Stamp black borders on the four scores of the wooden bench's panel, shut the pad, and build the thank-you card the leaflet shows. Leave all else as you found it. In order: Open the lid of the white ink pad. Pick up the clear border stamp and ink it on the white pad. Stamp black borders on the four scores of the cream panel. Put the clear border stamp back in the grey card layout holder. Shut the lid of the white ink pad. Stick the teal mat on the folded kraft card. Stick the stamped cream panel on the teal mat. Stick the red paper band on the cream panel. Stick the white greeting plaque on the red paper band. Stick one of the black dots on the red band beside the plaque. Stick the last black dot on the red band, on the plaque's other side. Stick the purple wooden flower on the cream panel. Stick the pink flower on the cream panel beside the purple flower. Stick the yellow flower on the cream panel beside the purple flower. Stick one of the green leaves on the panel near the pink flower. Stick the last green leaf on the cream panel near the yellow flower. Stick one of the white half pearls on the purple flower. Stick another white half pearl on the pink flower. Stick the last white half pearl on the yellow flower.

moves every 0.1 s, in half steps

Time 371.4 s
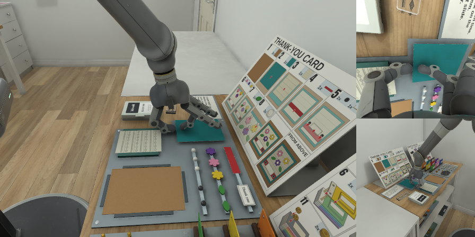C535 R504605385520598501598480507012t500481658i530623658m500516660r470622659e417470381

R506502501
R506498501
R504494501r500504496
R502492498
R502494498
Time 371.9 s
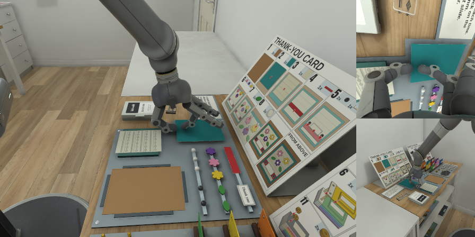C535 R505604385520598502598479507012t500481658i530623658m500516660r470622659e418470381

R502494500
R500492500
R500490500
R500492500t500501500
R502494500
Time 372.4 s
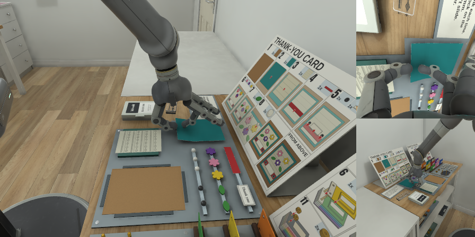C535 R505603385521598502598479507012t500481658i530623658m500516660r470622659e417469381

R502494500
R502492500
R502492500
R502492500e495498507
R502492500
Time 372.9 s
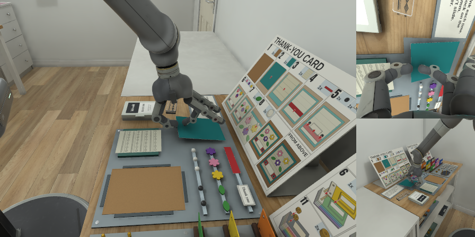C535 R505601385521598502598479507012t500481658i530623658m500516660r470622659e416469382

R502488502
R504484499
R506480499500500498500
R508476499501500496500
R512468502501500492500
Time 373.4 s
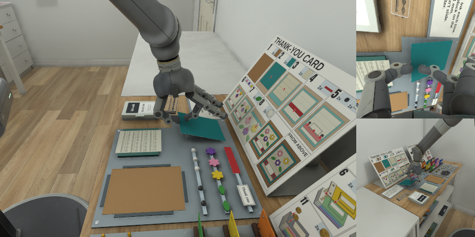C535 R507596385522598502597478507012t500481658i530623658m500516660r470622659e414467381

R516460500502500490500
R520458501500500490500
R526456502500500488500
R532458505502500486500
R534458503502500486500
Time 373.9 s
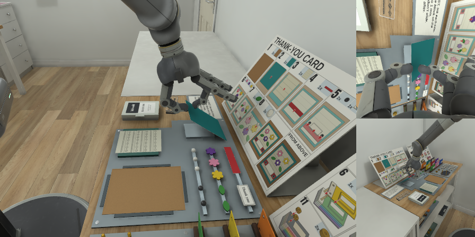C535 R514584386533594503594467507012t500481658i530623658m500516660r470622659e409464380

R540460502500500486500
R542462504500500486500
R544470503500500488500
R544474501502500488500
R540482502502500488500
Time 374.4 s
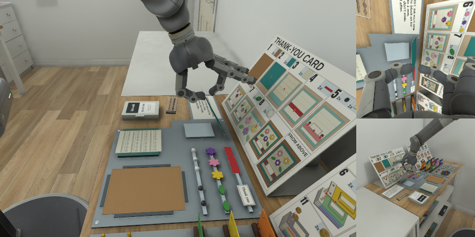C535 R526575387544590503590456507011t500482658i530623658m500516660r470622659e409464380

R536486504502500488500
R528492504499500492500
R520496501499500494500
R510506500
R502516498
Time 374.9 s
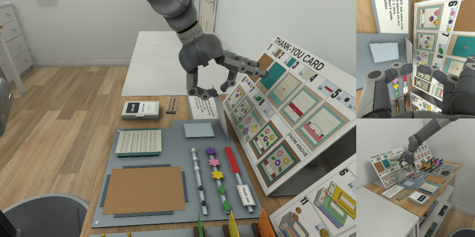C535 R533573387550587504586450507011t500482658i530623658m500516660r470622659e412465380

R500512500
hold
hold
R500500500
hold
hold
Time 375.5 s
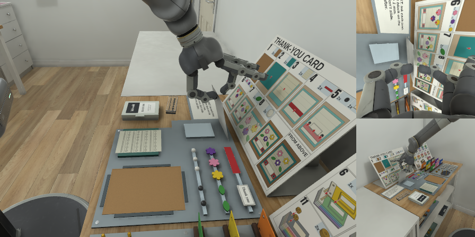C535 R533575387550587504586450507011t500482658i530623658m500516660r470622659e412466380

R498500500t500504500m500496500r500503498
R496502499t500505500
R494504499m500495500
R494504499t500504500m500495500
R492504499t500504500m500495500
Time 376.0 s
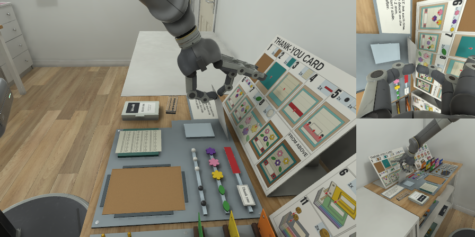C535 R532575387550587504586450507003t500486658i530623658m500511660r470624657e412466380

R492504499t500504500m500496500
R494502501t500499500i500501499m500499500r500500501
R496504501r500498502
Rt500499499i500499500r500496503
R498498498t500501499r500498502
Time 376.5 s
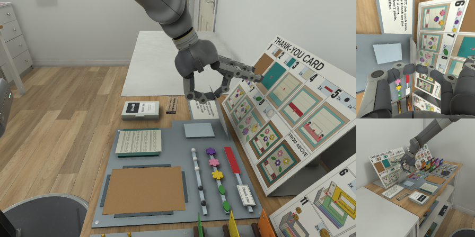C535 R530576387550587504586450507000t500487658i530622660m500509660r470621660e411465380

R498476498m500498499
R495454493t500501500
R482458471501500504500
R466476444500500510500i500505496
R452490418500500514500
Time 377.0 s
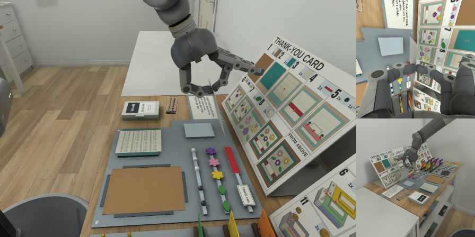C535 R526568380547588504588453506000t500487658i530618663m500509660r470622659e406461376

R440496402498500516500
R436498393497500518500
R434500389499500518500
R432500388499500518500
R434500391499500518500
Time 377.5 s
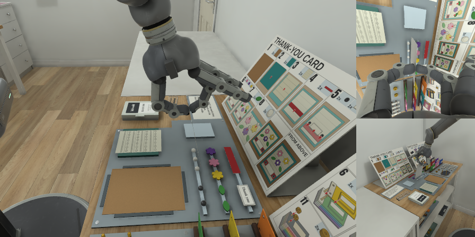C535 R508568351533594503594466507000t500487658i530622660m500509660r470622659e399457365

R442500402499500518500
R450506417498500516500
R468518444498502510500
R484528471499502506500
R494524489
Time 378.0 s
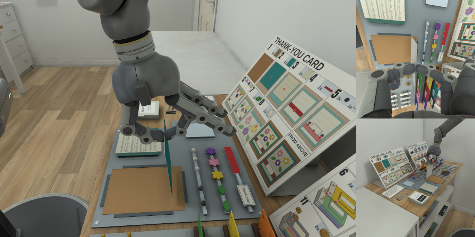C535 R497570333524597502597476507000t500487658i530622660m500509660r470622659e398457360

R497514495
hold
R500500500
hold
hold
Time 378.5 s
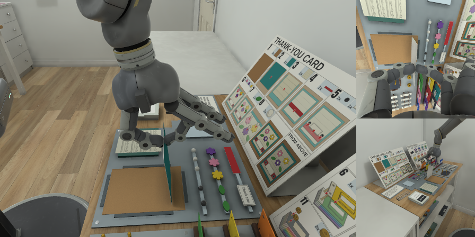C535 R496573332523597502597477507000t500487658i530622660m500509660r470622659e399457359

Rm500499500
hold
hold
R496502497498498500500m500499499
R492504497498496500500
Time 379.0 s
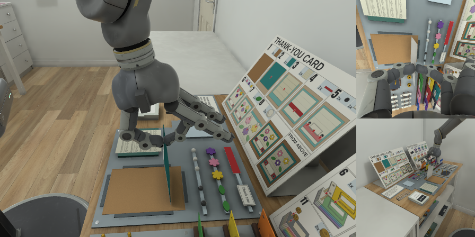C535 R496573332523597501597477508000t500487658i530622660m500509661r470622659e399457359

R494504499498496500500
R498504500
R502504500
hold
hold
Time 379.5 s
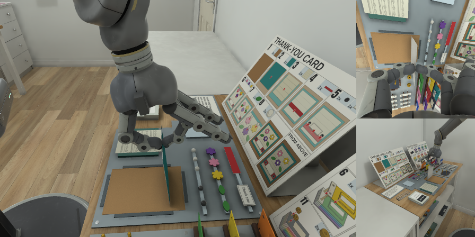C535 R495574331523597501597477510000t500487658i530622660m500509660r470622659e399457359

hold
R504502499502502500500
R508502499502504500500m500499500
R510500500502504500500t500498500m500502500
R508500501t500497500m500503500
R502502500t500495500m500505500
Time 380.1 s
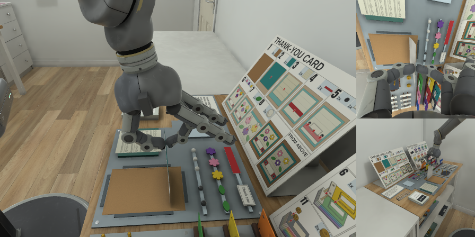C535 R497574331523597502597477507001t500486658i530622660m500510660r470622659e401458359

R496504499t500493501i500501499m500506500
R486506498499500504500t500493501i500502498r500501499
R474508498499500508500t500494501r500502498
R466514499500500516500i500503497
R462518498499500520500t500497501i500504496
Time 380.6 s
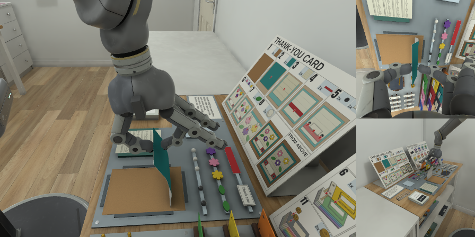C535 R492576331516599501598484507014t500479657i530621660m500516660r470622659e401458360

R466520499499500520500r500503497
R472518498499498520500t500499501i500505496
R482512499498500516500i500503497r500504496
R490508498498500510500t500501500i500503497
R496502499499500506500i500501499
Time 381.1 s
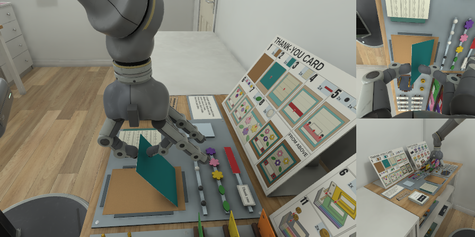C535 R485580331502600500600498507016t500478658i530624658m500516660r470622660e405459360

Rt500502500
hold
Rt500502500
hold
hold
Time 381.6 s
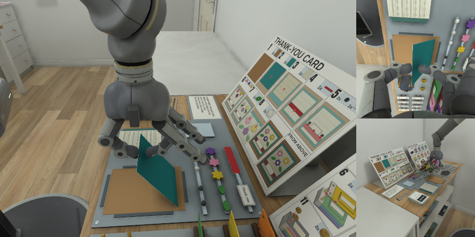C535 R485580330500600500600500507013t500480658i530625657m500516660r470622660e405460360

R496502499501500496500
R490506500502500490500
R484510500502500484500
R482514499501500480500
R482516499501500480500
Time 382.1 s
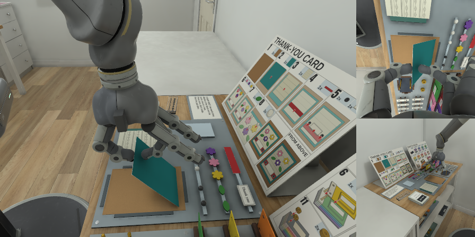C535 R482582330511599501599489507013t500480658i530625657m500516660r470622660e399457359

R482514499501500482500
R488510498502500488500
R494504499501500494500
R498502500t500500499
hold
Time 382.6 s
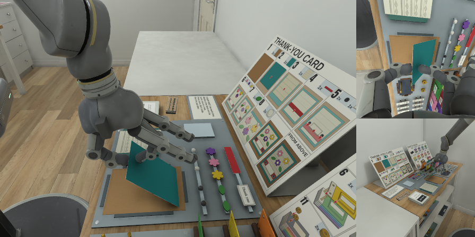C535 R480585330520598502598480507013t500480658i530625657m500516660r470622660e394455358

hold
hold
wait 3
R496502499t500500501
R494506499
R490510500500500498500
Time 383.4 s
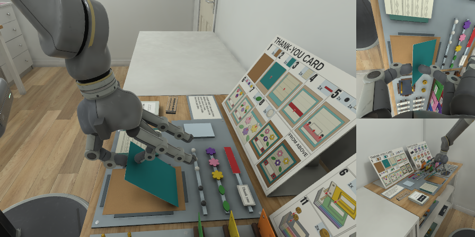C535 R479585330520598502598480507013t500480658i530625657m500516660r470622660e394455358

R486514500
R482520497
R478528499t500499500
R476540498
R474550498
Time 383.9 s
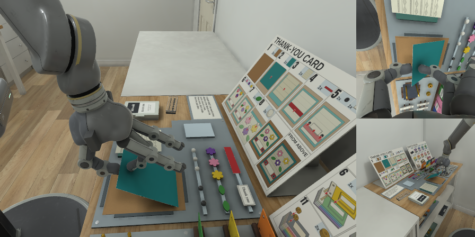C535 R473592330521598502597479507013t500480658i530625657m500516660r470622660e395455357

R478556499
R482554499
R488542500t500501499
R494526499
R498512500
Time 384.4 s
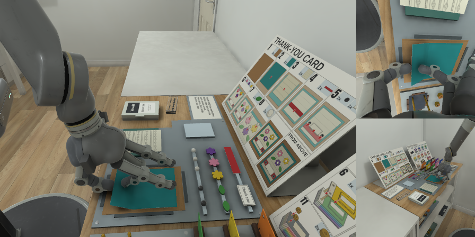C535 R469605329521598502597479507015t500479659i530625657m500517660r470622660e401458354

R498504500
R496498499t500502499
R492498499
R486494500t500502499
R484490500t500502500
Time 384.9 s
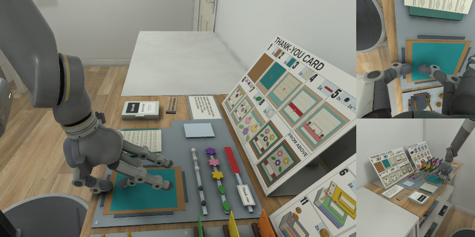C535 R467605329521598502597479507013t500480657i530625657m500517660r470622660e400457354

R500484500t500501500
R524480502
R550488504
R570500507
R578506506
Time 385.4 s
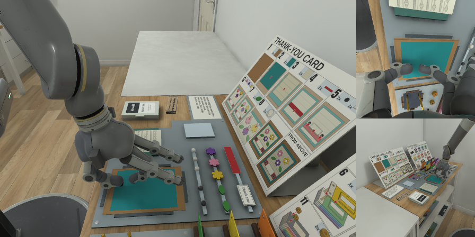C535 R476602330521598502598479507012t500481657i530625657m500517660r470622660e403459356

R574506507
R554512504
R534520503
R514518500
R502512500
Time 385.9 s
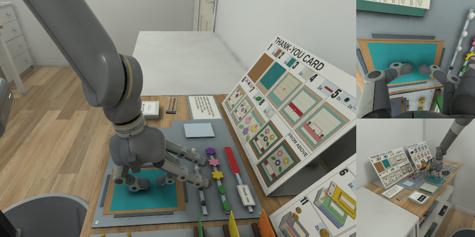C535 R489606331520598502598480507012t500481657i530625657m500517660r470622660e414465356

hold
Rt500500501
hold
Rt500499501
Rt500499501
hold
R500500500
R499482504
R495462509t500499501
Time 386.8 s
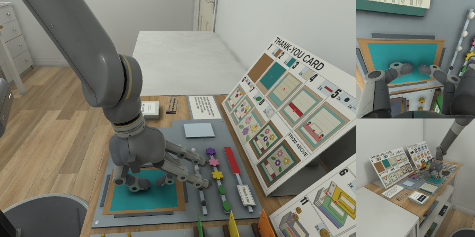C535 R489605331521598502598479507012t500481658i530625657m500517660r470622660e413464356

R478464527
R462482549
R448494571
R438500585t500500499
R433500591
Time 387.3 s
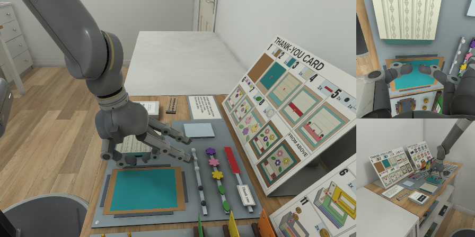C535 R478599347522598502597478507013t500481658i530625657m500517660r470622660e400457363

R433500591
R436500585
R441502578
R459506554
R477512531
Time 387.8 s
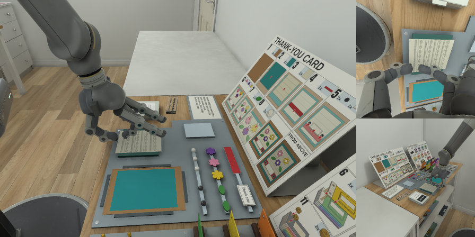C535 R462600367522598501597478507012t500481658i530625657m500517660r470622660e388453369

R490510515
R495506507
hold
hold
hold
hold
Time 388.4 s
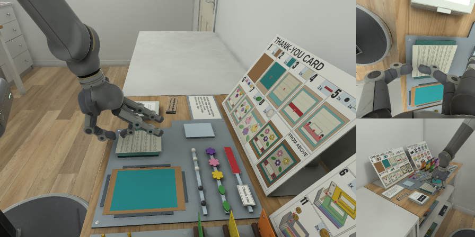C535 R460601370521598502597479507012t500481657i530625657m500517660r470622660e388453370

hold
R500512500
R502522500
R502520500
R502512500
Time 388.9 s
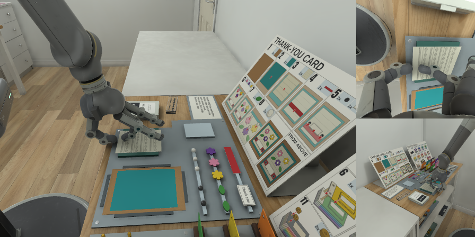C535 R461605370521598502598479507012t500481657i530625657m500517660r470622660e392454371

R504506501
R506502499
R506498499
R504494501
R504494501
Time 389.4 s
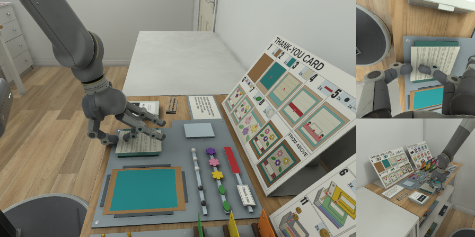C535 R462605371521598502597479507013t500481658i530625657m500516660r470622660e393455371

R502494500
R502490500
R502488500
R502486500
R504486501
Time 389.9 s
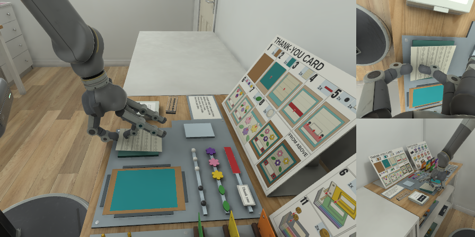C535 R462602371521598502597479507013t500481658i530625657m500516660r470622660e391454371

R508484501
R510482500
R512480500
R516478502501498496500
R518472503501500492500
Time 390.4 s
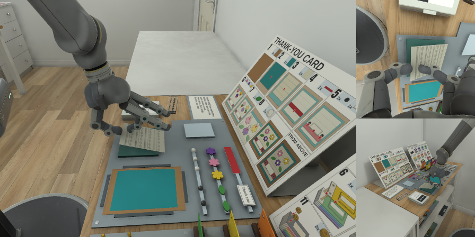C535 R466596371523597502597477507013t500481658i530625657m500516660r470622660e388453370

R516468500500500490500t500501500
R518464501500500488500
R522462501502500488500
R526462502502500488500
R530462503500500488500
